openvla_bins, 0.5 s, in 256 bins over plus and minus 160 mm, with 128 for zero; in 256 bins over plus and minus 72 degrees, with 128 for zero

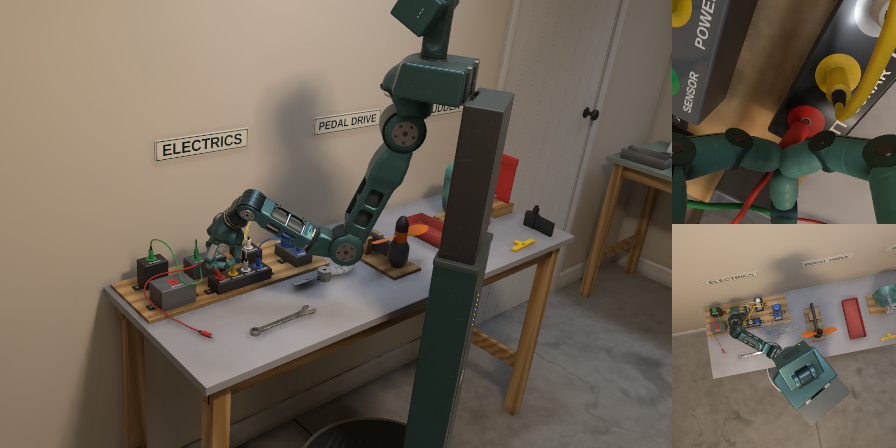R -328 120 1866, -32 87 36, 58 48 -66, 1, tips 0 -10 137, 5 3 134, -9 5 137. Base. Camera 1773, 9 -91 -41

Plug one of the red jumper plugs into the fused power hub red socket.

136 125 128 130 133 116 0 128 130 127 126 127 127 130 127 127 128 128 128
